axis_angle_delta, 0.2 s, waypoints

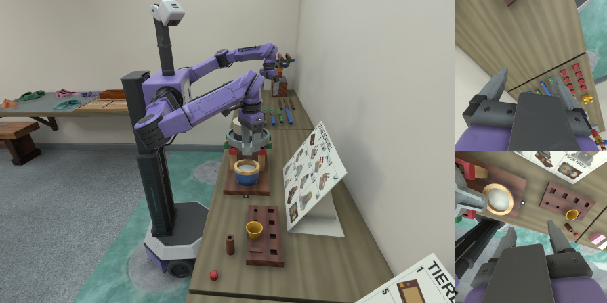R 414 -459 1050, 0 1 -100, 38 -93 -1, 67. L 579 117 1083, 0 0 -100, -64 77 0, 94. Base. Camera 325 -1219 1434, 1 88 -47, 100 -3 -4

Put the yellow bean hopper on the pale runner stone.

right position: -0.5 -10.4 -6.3; rotation: -0.53 0.45 0.72 0.3
left position: 0.0 0.0 0.1
base: 0.0 0.0 0.0
